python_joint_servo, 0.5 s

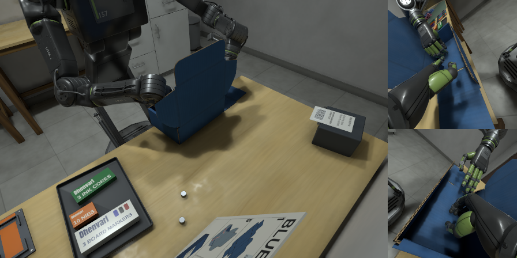R joints 41 13 -36 77 65 -85 -55, 483 -29 796, -3 1 -100, -1 100 1, 24, tips 17 30 123, 21 68 124, 4 70 124, -12 73 122, -28 75 109. L joints 37 42 -41 93 81 -72 -49, 462 178 807, 1 0 -100, -20 98 0, 49, tips 51 -87 76, 30 -149 90, 4 -154 101, -17 -144 98, -18 -39 55. Torso joints 403. Base. Camera 965 -392 1327, -55 47 -70, 68 73 -5
right.servo_j([0.707, 0.226, -0.635, 1.346, 1.130, -1.476, -0.967])
right.gripper.move(0.024)
right.move_thumb(0.017, 0.030, 0.123)
right.move_index(0.021, 0.068, 0.124)
right.move_middle(0.004, 0.070, 0.124)
right.move_ring(-0.012, 0.073, 0.122)
right.move_little(-0.028, 0.075, 0.109)
left.servo_j([0.644, 0.740, -0.719, 1.632, 1.411, -1.255, -0.860])
left.gripper.move(0.049)
left.move_thumb(0.051, -0.087, 0.076)
left.move_index(0.030, -0.149, 0.090)
left.move_middle(0.004, -0.154, 0.101)
left.move_ring(-0.017, -0.144, 0.098)
left.move_little(-0.018, -0.039, 0.055)
torso.move(0.403)
base.move(0.000, 0.000, 0.000)

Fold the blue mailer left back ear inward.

right.servo_j([0.697, 0.226, -0.640, 1.331, 1.125, -1.465, -0.982])
right.gripper.move(0.035)
right.move_thumb(0.015, 0.023, 0.124)
right.move_index(0.021, 0.072, 0.125)
right.move_middle(0.004, 0.072, 0.125)
left.servo_j([0.693, 0.761, -0.700, 1.691, 1.439, -1.315, -0.792])
left.gripper.move(0.047)
left.move_thumb(0.052, -0.087, 0.075)
left.move_index(0.027, -0.146, 0.094)
left.move_ring(-0.020, -0.146, 0.096)
